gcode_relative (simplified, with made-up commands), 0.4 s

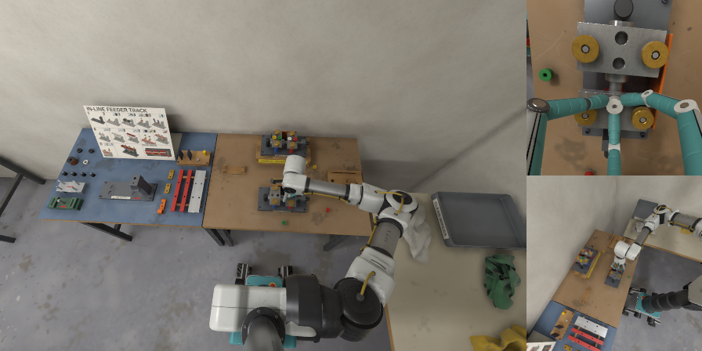R 483 -101 93, 0 -1 -100, 91 -42 1, 15, tips 0 -14 198, 13 7 199, -12 7 199. Base. Camera 41 -4 1167, 45 3 -89, 5 -100 0

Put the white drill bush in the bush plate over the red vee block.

G91 G1 X0.8 Y-0.1 Z-0.2 A0.0 B0.0 C0.0 S24.4
M100 (thumb) 0.0 -14.5 3.2
M100 (index) 17.7 10.6 6.0
M100 (middle) -18.0 10.5 5.4
